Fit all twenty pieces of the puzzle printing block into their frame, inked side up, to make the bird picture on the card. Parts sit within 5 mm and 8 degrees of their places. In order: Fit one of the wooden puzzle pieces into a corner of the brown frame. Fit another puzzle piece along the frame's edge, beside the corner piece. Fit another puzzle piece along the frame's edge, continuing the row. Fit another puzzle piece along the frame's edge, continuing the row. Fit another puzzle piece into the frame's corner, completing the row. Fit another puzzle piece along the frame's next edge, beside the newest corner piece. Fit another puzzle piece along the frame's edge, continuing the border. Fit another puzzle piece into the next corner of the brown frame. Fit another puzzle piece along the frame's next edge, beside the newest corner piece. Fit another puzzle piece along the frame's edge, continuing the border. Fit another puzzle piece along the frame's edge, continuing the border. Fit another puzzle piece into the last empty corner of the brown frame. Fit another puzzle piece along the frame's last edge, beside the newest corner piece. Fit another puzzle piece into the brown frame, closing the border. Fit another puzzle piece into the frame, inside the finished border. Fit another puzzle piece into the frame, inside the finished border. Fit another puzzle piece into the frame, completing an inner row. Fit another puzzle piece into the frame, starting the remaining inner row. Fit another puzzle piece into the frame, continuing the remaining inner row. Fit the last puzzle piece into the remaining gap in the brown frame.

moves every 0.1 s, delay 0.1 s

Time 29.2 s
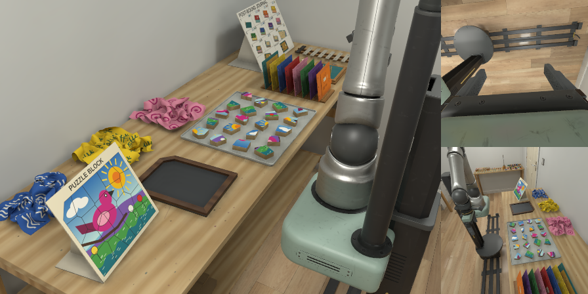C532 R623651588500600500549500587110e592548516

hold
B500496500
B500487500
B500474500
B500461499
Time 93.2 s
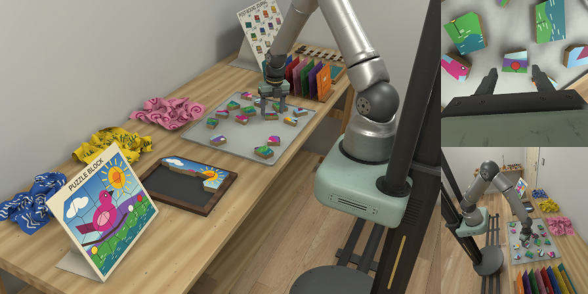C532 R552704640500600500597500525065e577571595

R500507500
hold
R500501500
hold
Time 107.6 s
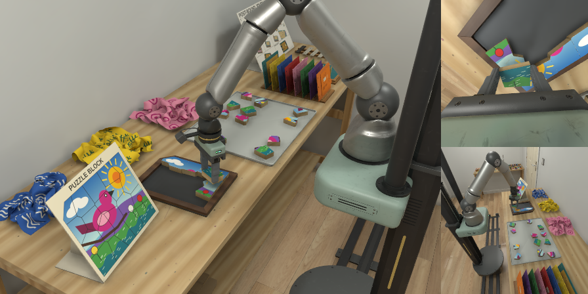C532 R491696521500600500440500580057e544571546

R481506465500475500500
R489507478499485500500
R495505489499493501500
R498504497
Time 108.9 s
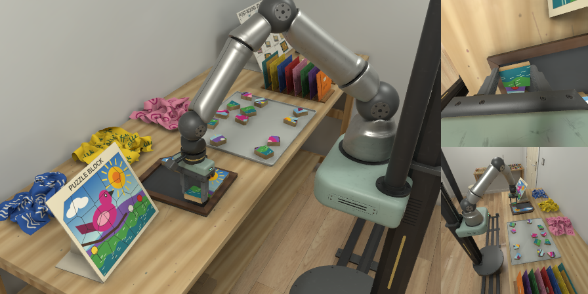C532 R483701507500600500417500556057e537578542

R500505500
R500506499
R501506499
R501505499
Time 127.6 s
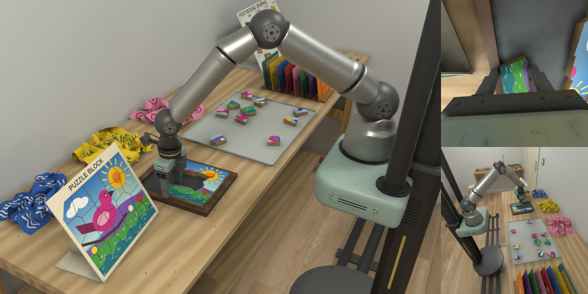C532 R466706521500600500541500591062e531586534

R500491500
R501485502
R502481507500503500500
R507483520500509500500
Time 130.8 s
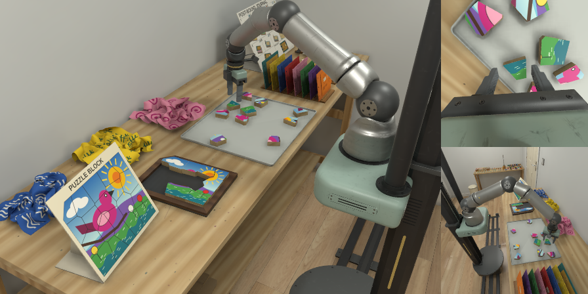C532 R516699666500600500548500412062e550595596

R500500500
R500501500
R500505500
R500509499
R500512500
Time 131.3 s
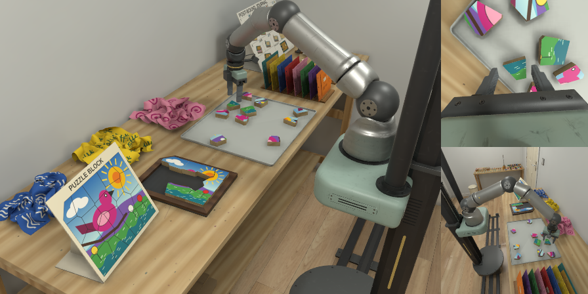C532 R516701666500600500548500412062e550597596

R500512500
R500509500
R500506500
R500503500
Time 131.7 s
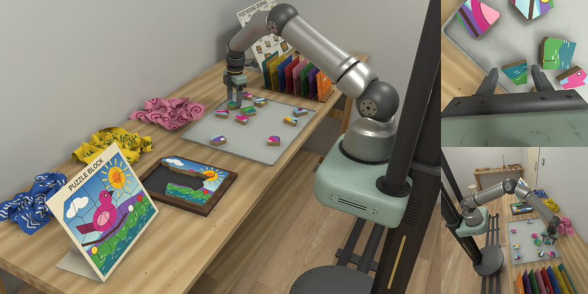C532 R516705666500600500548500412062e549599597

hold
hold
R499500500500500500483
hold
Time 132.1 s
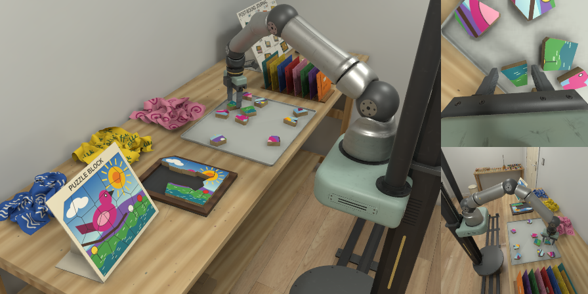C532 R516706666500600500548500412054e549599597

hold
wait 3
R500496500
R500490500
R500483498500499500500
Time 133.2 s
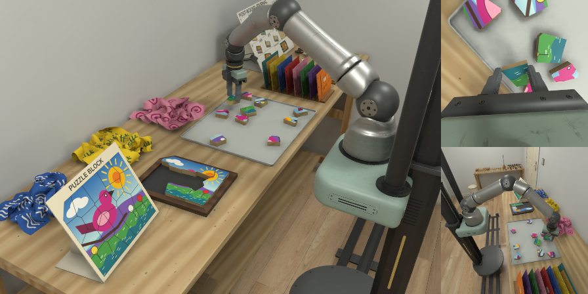C532 R514697660500600500560500420049e551589592

R478498449499464500500
R477500446500462500500
R477500446500462500500
R477500446499462500500
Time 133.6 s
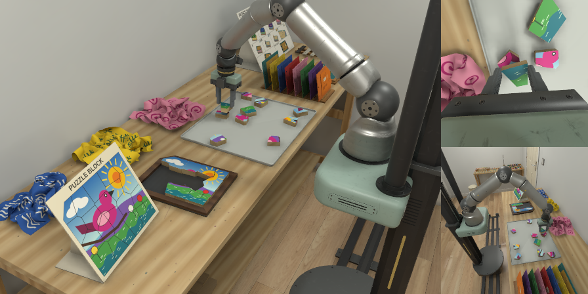C532 R504696638500600500593500463049e550581582

R477500447499462500500
R477500446500462500500
R477500446500462500500
R477500446500462500500
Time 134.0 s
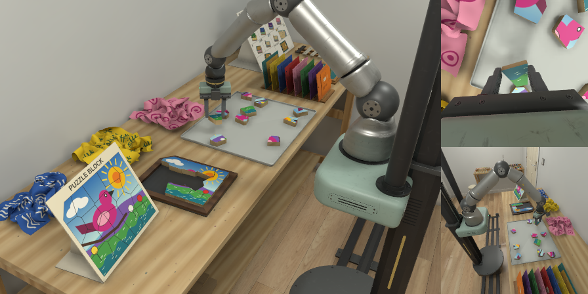C532 R494696613500600500598500521049e548576573

R477500447500462500500
R477500446499462500500
R477500446499462500500
R477500446500462500500
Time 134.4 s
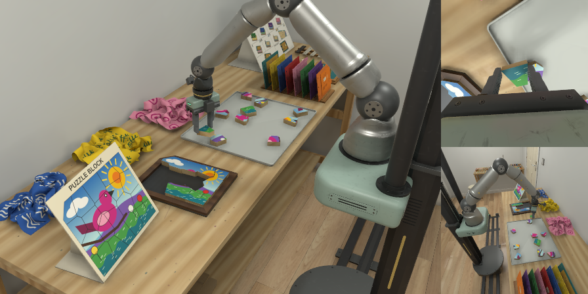C532 R484696590500600500569500572049e546575566

R477500445500462500500
R477500446500462500500
R477500447500462500500
R477500446500462500500
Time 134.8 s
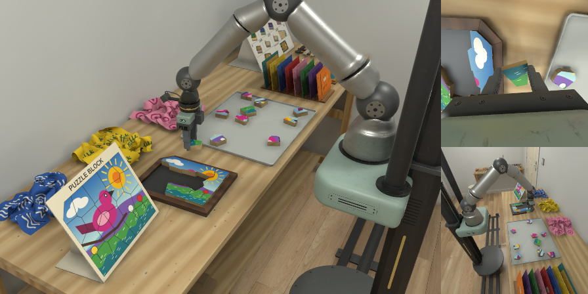C532 R474696565500600500517500599049e541577559

R477500446500462500500
R477500446500462500500
R477500447499463501500
R478501448499464501500
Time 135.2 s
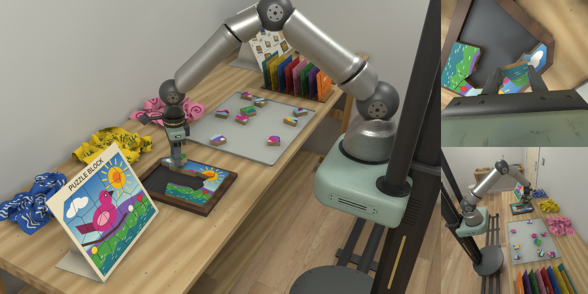C532 R464696541501600500459500591049e535583552

R479503452500466500500
R484506464500474500500
R491508478500484500500
R496506490500493501500
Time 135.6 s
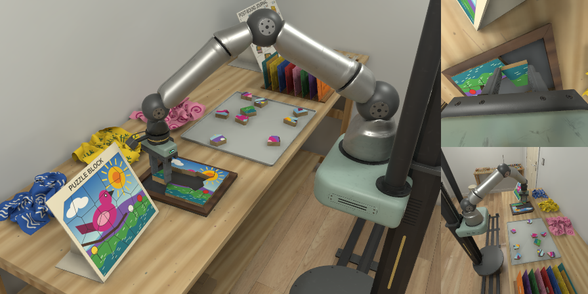C532 R457698523501600500423501564049e529591546

R498503497
R500501501
hold
hold
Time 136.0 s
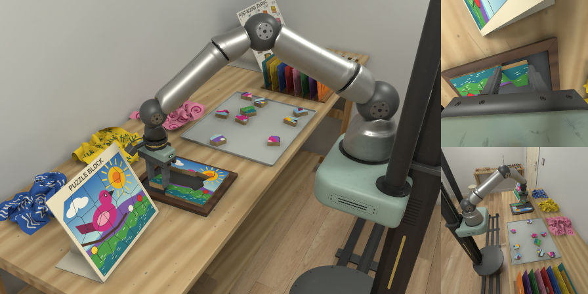C532 R456699521500600500421500561049e528592546

R500500500
hold
R500502500
R500504500
R500505500
R500505500
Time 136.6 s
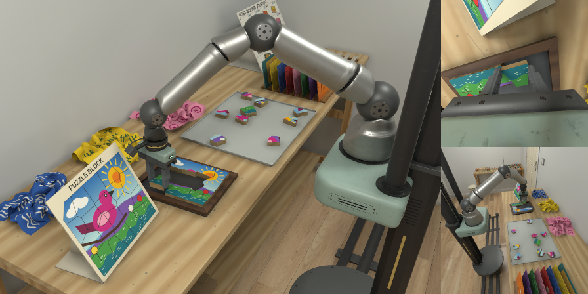C532 R456700521500600500421500561049e528592546

R500505500
R500504500
R500504499
R500504499
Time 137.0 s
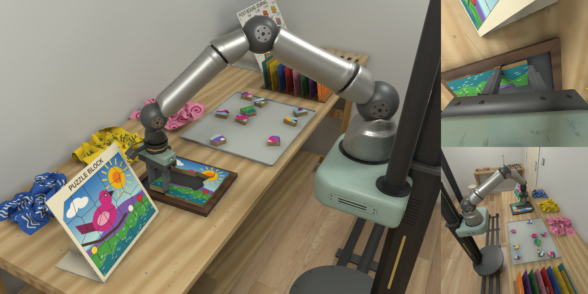C532 R456702521500600500421500561049e527594546

R500504499e498504503
R501504498
hold
hold
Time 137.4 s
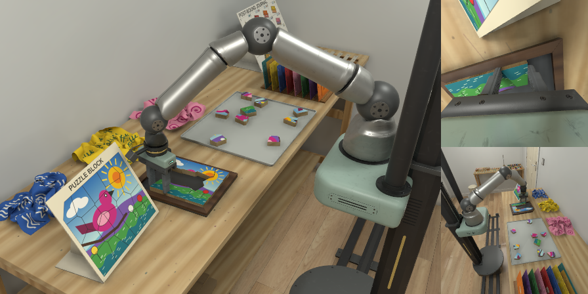C532 R456704520500600500421500561049e527595546

hold
R500500500500500499517
hold
hold
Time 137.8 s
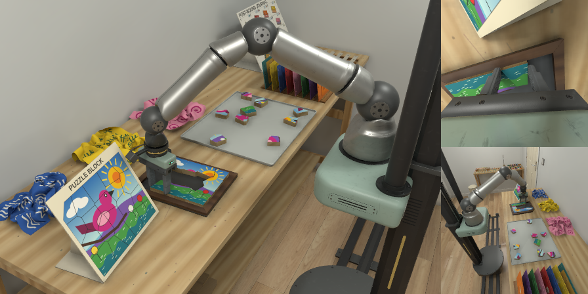C532 R456704520501600500421500561066e527595546

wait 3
R500497500
R500493500
R501488501
R504484506
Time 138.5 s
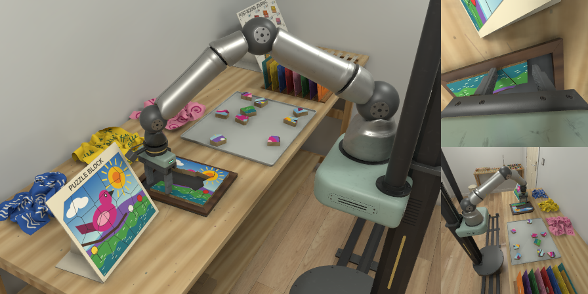C532 R456702520501600500421500561066e528593546

R511486518500501500500
R518491531500503500500
R524496544500505500500
R529499551500505500500
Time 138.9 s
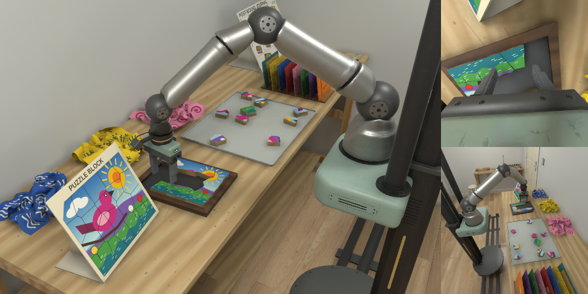C532 R462697531500600500423500564066e534585554

R531500553500505500500
R531500553500506500500
R531500553500506500500
R531500553500505500500
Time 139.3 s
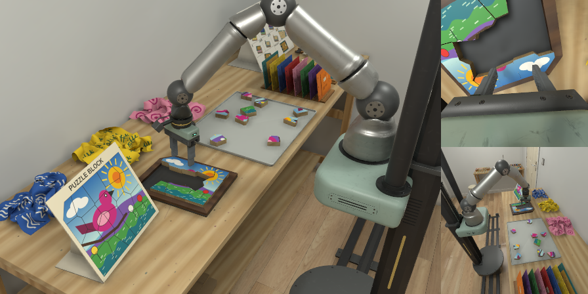C532 R475697554500600500429500570066e544577566

R530500553500505499500
R530500553500505499500
R531500553500505500500
R531500553500506500500
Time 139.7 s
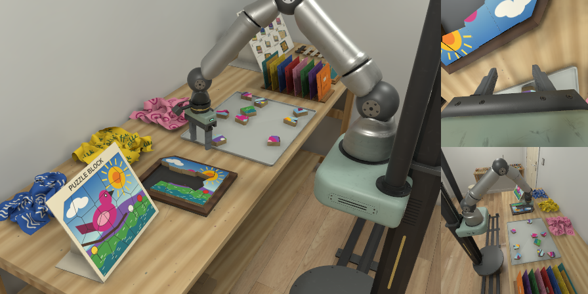C532 R489697578500600500434500575066e554573577

R531500553500506500500
R531500553500505500500
R531500553500505500500
R530500553500505499500
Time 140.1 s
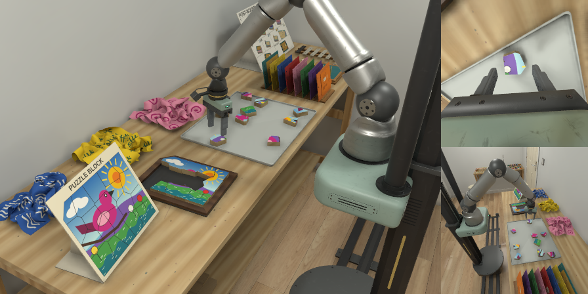C532 R502697602500600500441500581066e564572587

R530500553500505499500
R531500553500506500500
R531500553501506500500e524507523
R530500552501505500500e523509522
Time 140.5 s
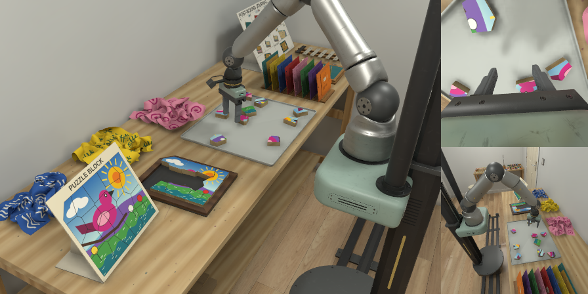C532 R516697626500600499448501586066e574575597

R529501551500505500500
R528502547500505500500
R521504535500504500500
R513506522
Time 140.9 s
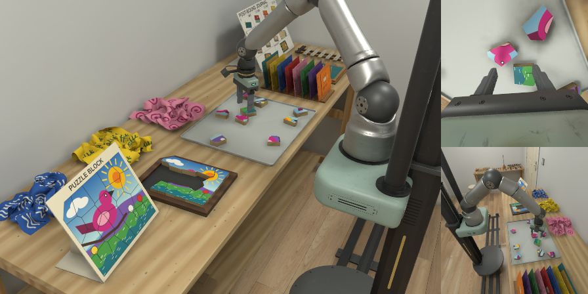C532 R528697647500600500455501589066e581579605

R505505511501501500500
R501503503
hold
hold
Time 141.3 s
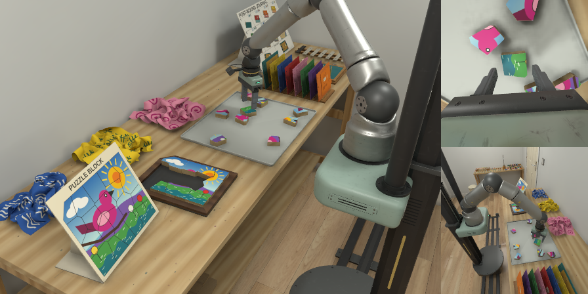C532 R530699651500600500456500590066e582581607

R500500500
hold
R500501500
R500505500
R500510500
R500513501
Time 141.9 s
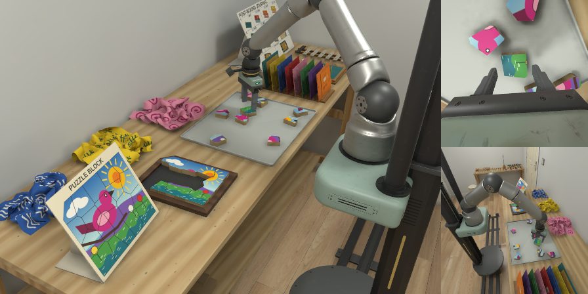C532 R530701651500600500456500590066e581582607

R499513500
R499511500
R500507500
hold
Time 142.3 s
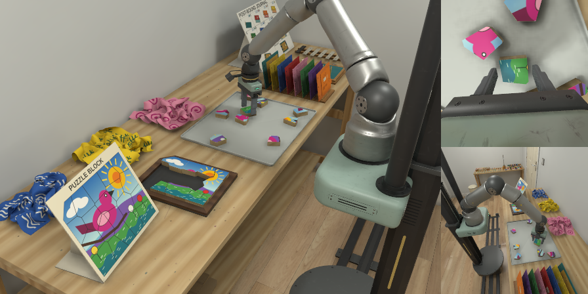C532 R530706651500600500456500590066e580585609

hold
hold
R500500500500500500481
hold
hold
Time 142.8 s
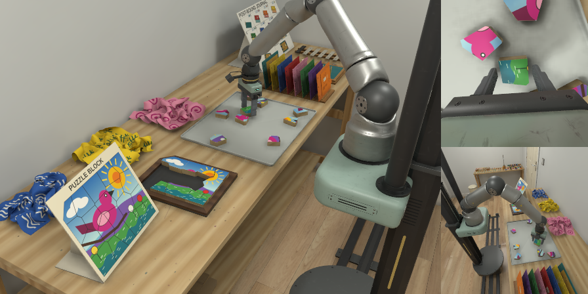C532 R530706651500600500456500590051e580585609

hold
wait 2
R500496500
R500491500
R499483498
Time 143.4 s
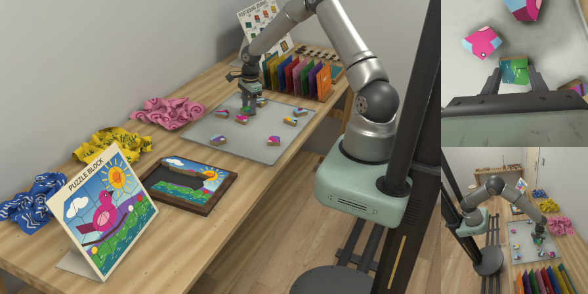C532 R530704651500600500456500590050e580584608

R496479495500501500500
R488482484500504500500
R479488471499506500500
R472494460499508500500
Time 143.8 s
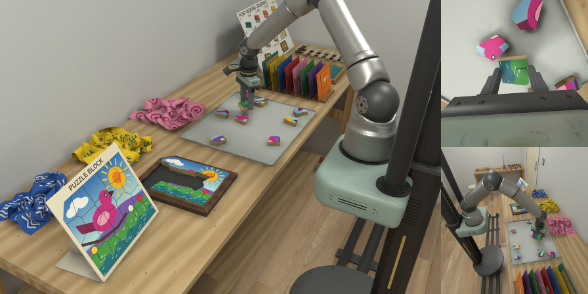C532 R525697644500600500461500592050e578578603

R468498454500510500500
R466500451500511500500
R465500450500510500500
R465500451500510500500
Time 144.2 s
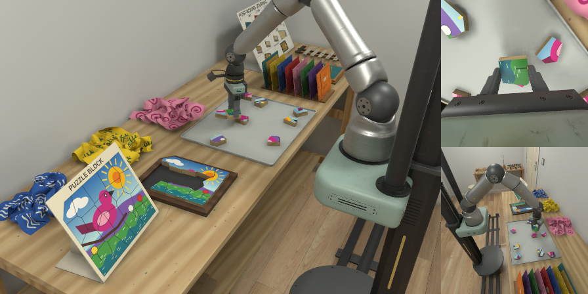C532 R511697623500600500476500597050e567574592

R465500451500511500500
R466500451500511500500
R466500450500510500500
R465500451500510500500
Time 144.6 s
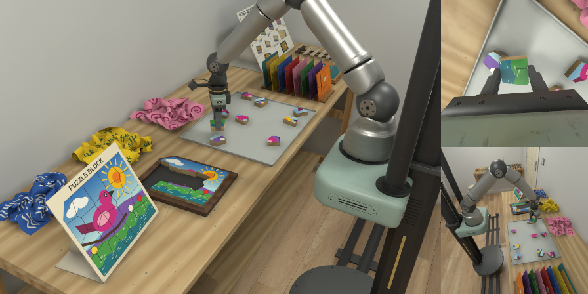C532 R495697601500600500492500600050e556574580

R465500451500511500500
R466500451500511500500
R466499451500510501500
R465500451499510501500
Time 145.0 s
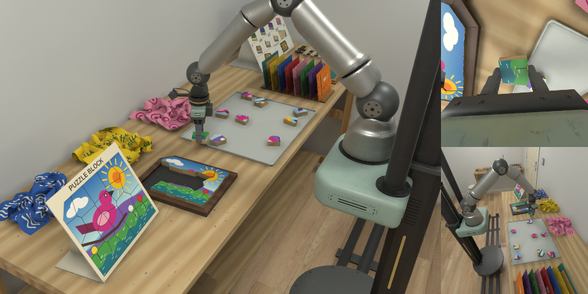C532 R480696578500600500508500600050e546576567

R465500451499510500500
R465500451500511500500
R466500451500511500500
R466500451500510501500
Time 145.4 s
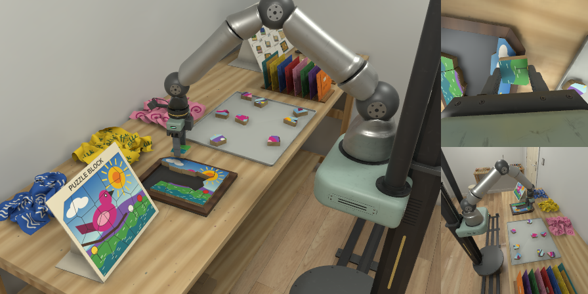C532 R465696556500600500525500597050e536582554

R466500452500510501500
R466501452500510500500
R469503456500509500500
R477506467500507501500
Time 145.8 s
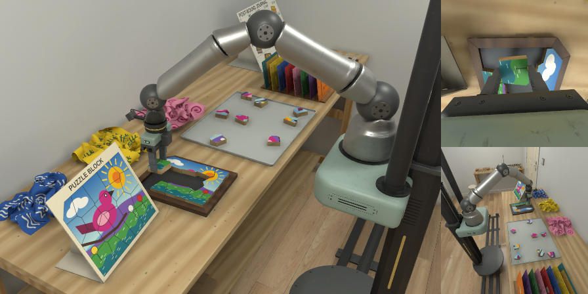C532 R451697535500600500539500592050e528592541

R486507480500505501500
R494506491
R498504498
hold
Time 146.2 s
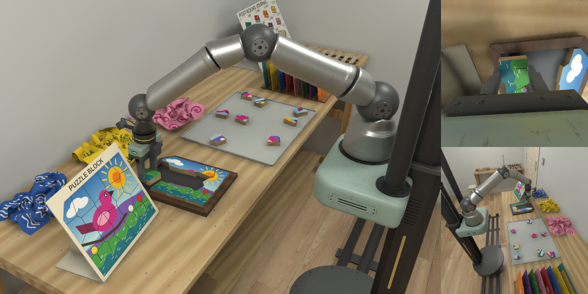C532 R447700530499600500543500590050e526596537

hold
hold
hold
R500502500
R500503500500500499500
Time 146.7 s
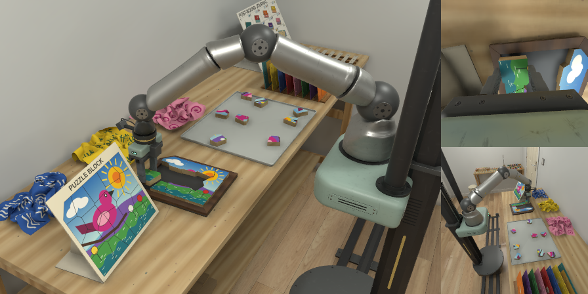C532 R447700530499600500543500590050e525596537

R500505500
R500505500
R500505500
R500506500e499503504
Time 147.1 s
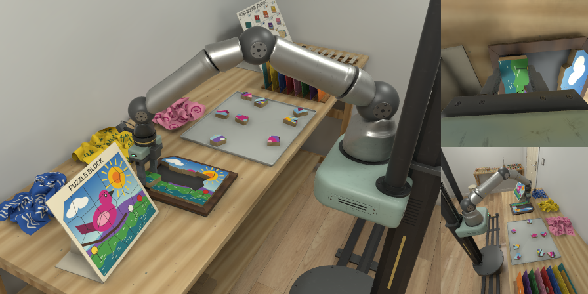C532 R447702530500600500543500590050e525598537

R500506500
R500505500
R499505499
R499505499
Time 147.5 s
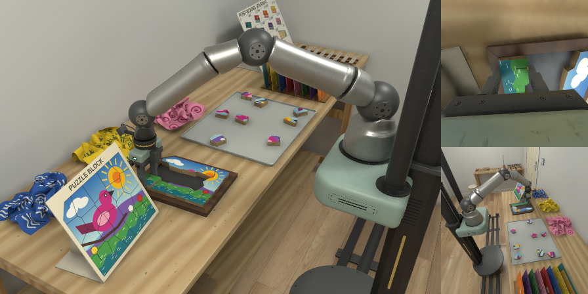C532 R447705530500600500543500590050e524600538

R499503499
hold
R500500500
hold
R500500500500500500515
